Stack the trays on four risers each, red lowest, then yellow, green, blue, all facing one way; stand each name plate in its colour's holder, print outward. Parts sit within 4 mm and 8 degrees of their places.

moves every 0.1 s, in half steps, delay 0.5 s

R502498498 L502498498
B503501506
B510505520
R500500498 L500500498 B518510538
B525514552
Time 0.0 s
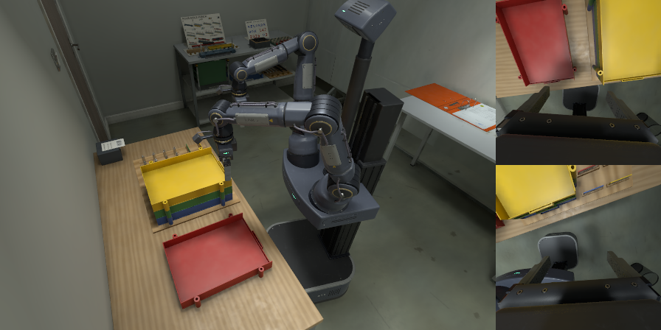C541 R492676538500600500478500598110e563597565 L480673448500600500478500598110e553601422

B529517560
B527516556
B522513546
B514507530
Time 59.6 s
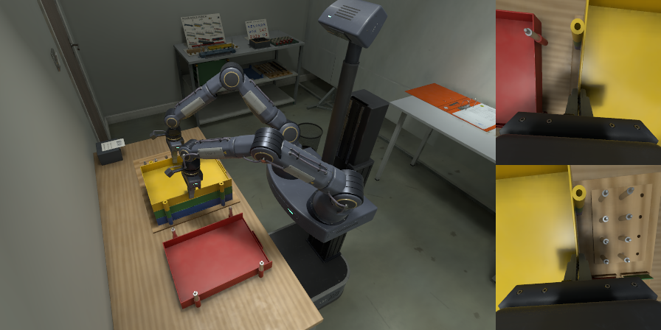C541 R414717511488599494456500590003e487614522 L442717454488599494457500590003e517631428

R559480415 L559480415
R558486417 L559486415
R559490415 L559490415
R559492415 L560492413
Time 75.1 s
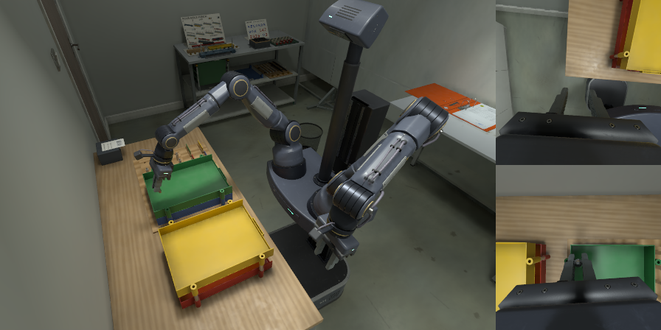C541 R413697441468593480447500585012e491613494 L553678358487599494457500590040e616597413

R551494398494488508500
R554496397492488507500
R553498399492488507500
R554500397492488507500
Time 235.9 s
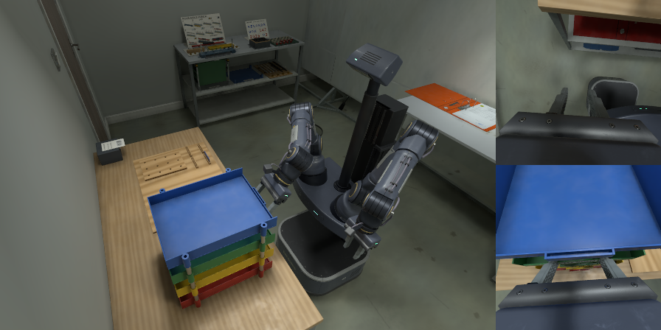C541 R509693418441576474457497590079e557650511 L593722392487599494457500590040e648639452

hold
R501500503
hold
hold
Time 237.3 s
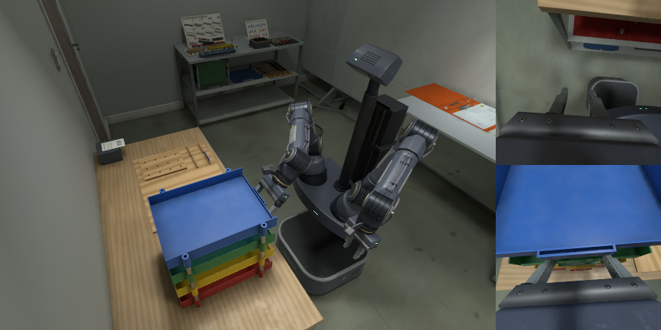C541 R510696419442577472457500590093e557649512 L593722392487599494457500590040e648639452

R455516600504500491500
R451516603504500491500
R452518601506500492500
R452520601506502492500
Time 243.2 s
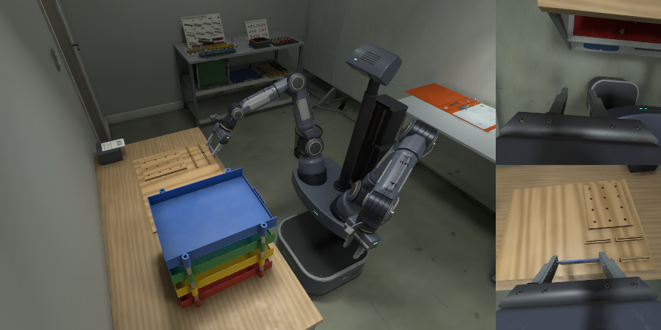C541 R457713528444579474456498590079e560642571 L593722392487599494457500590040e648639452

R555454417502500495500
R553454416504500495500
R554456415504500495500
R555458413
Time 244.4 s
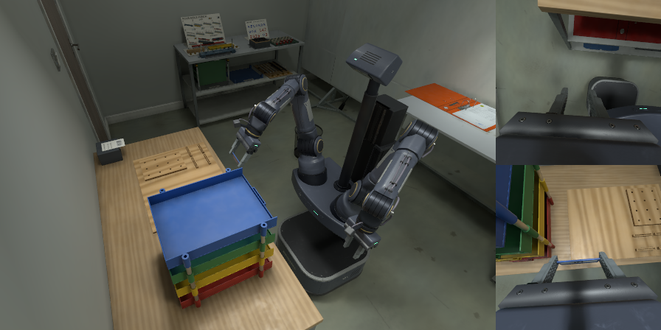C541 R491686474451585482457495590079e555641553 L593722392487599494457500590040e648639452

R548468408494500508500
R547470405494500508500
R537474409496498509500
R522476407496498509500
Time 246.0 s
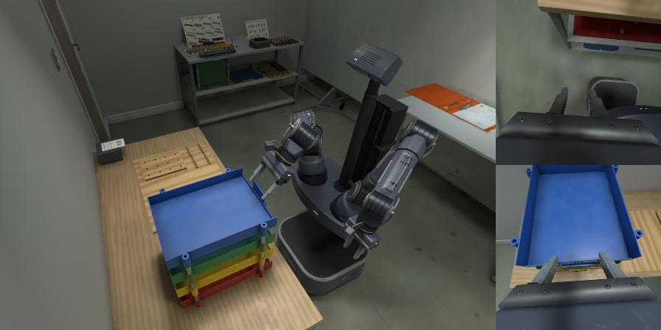C541 R509670418440577476457495590079e559655502 L593722392487599494457500590040e648639452

hold
R501502503
R501502503
R501502503498500499500
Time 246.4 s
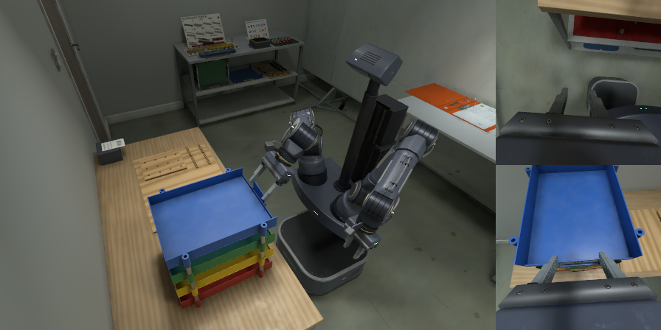C541 R509671418441577476457495590079e558654504 L593722392487599494457500590040e648639452

R501500503496500498500
R501502503495500498500
R501504503494500495500
R501506503
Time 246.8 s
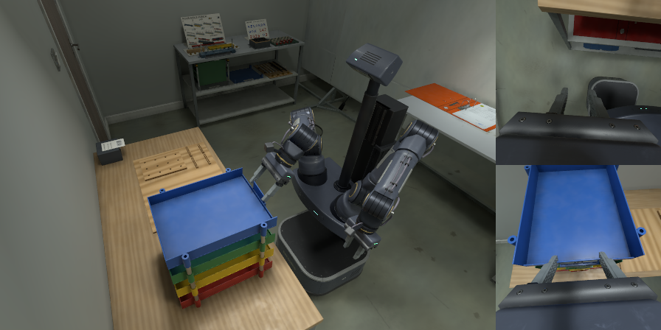C541 R509672418441577476457495590079e558654504 L593722392487599494457500590040e648639452

R500506504
R503506503
R503508503
R501506503
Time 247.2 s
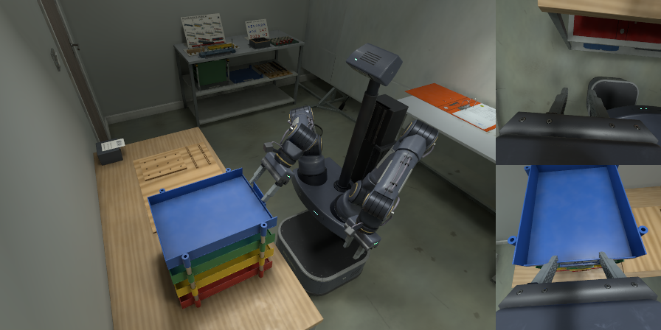C541 R509672418442577473457499590079e557653506 L593722392487599494457500590040e648639452

hold
hold
hold
R501500503499500502514
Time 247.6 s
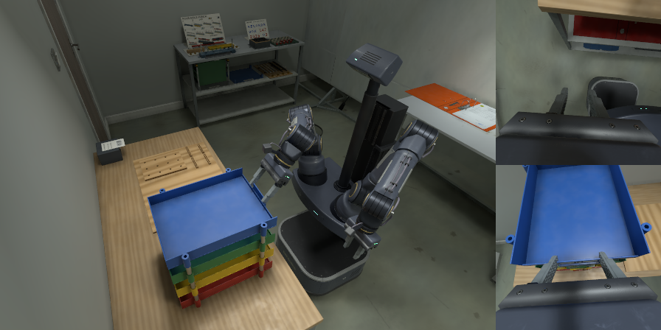C541 R509674418443577473457500590079e557652508 L593722392487599494457500590040e648639452

hold
R501500503500500500500
hold
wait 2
R504496506
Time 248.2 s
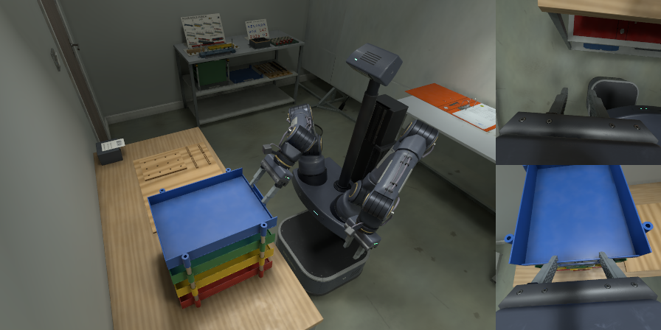C541 R509675418442577472457500590079e557652508 L593722392487599494457500590040e648639452

R520490514
R539484520
R557480528
R564480533
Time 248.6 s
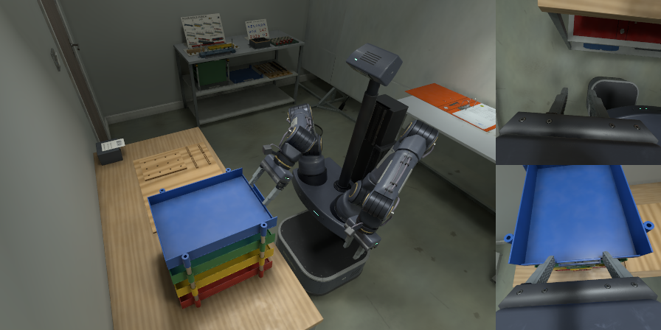C541 R509675418443577472457500590093e557652508 L593722392487599494457500590040e648639452

R560480532
R546484525
R527490514
hold
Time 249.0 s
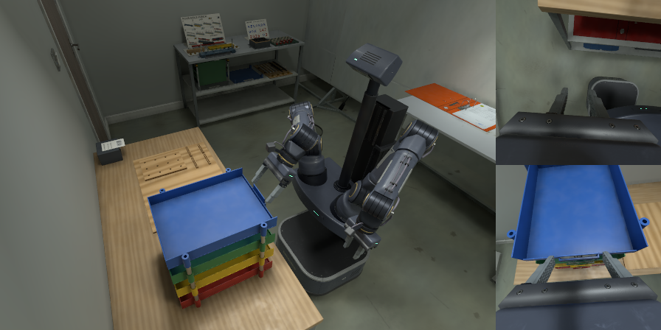C541 R515673420443577472457500590093e559648512 L593722392487599494457500590040e648639452

hold
hold
hold
R500500504
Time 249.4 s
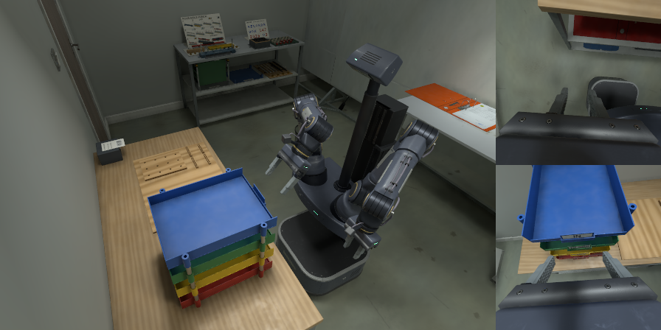C541 R526669426443577472457500590093e563645518 L593722392487599494457500590040e648639452

R499500506
hold
R500498504
hold
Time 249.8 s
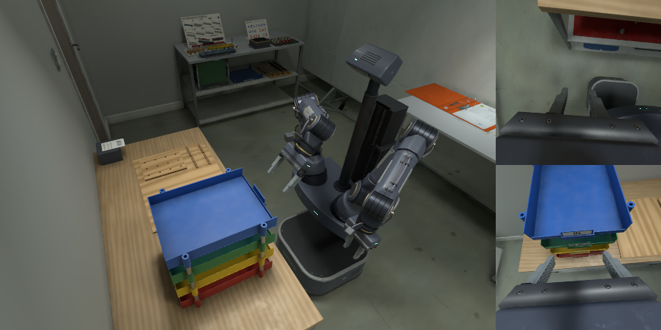C541 R526669426443577472457500590093e563645518 L593722392487599494457500590040e648639452

hold
hold
hold
hold
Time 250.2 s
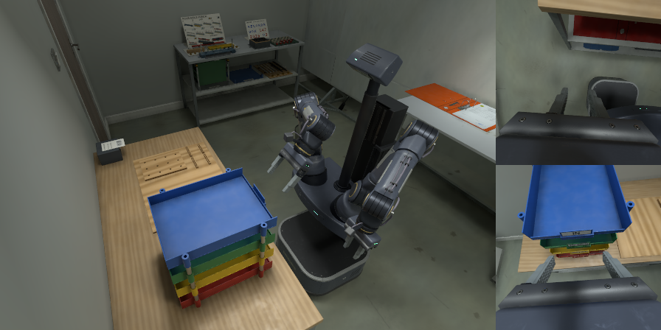C541 R526669427443577472457500590093e563645518 L593722392487599494457500590040e648639452

hold
hold
hold
hold
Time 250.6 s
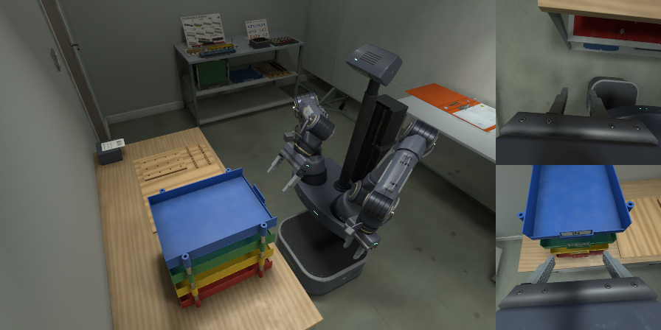C541 R526669427443577472457500590093e563645518 L593722392487599494457500590040e648639452

hold
hold
hold
hold
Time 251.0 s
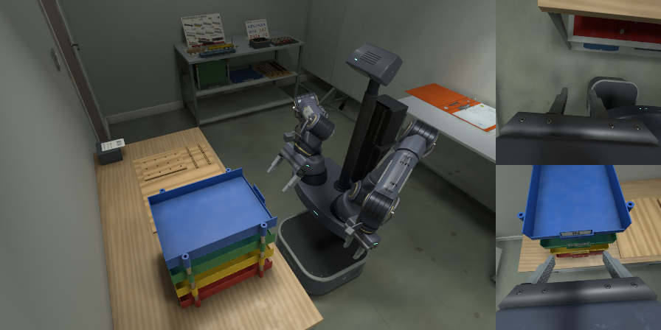C541 R526669427443577472457500590093e563645518 L593722392487599494457500590040e648639452

done
